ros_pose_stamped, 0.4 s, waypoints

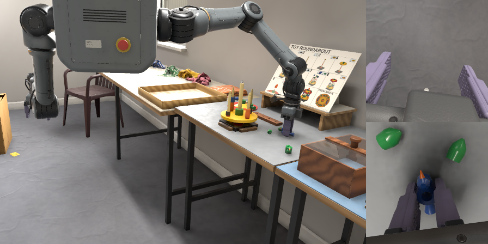R 125 -738 817, 0 0 -100, 78 -63 0, 23. L 479 454 754, 21 11 -97, 1 -99 -11, 94. Base. Camera -1173 -177 1300, 94 -7 -32, -6 -100 4
right_pose: {position: {x: 0.1251, y: -0.7380, z: 0.8171}, orientation: {x: 0.902, y: 0.432, z: -0.001, w: 0.001}}
right_gripper: {position: 0.0229}
left_pose: {position: {x: 0.4790, y: 0.4539, z: 0.7543}, orientation: {x: -0.993, y: 0.000, z: -0.107, w: 0.056}}
left_gripper: {position: 0.0940}
base: {forward: 0.0000, left: 0.0000, turn_left: 0.000}

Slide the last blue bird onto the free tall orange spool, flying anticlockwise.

right_pose: {position: {x: 0.1264, y: -0.7353, z: 0.8469}, orientation: {x: 0.911, y: 0.412, z: -0.001, w: 0.001}}
right_gripper: {position: 0.0005}
base: {forward: -0.0001, left: 0.0001, turn_left: 0.000}
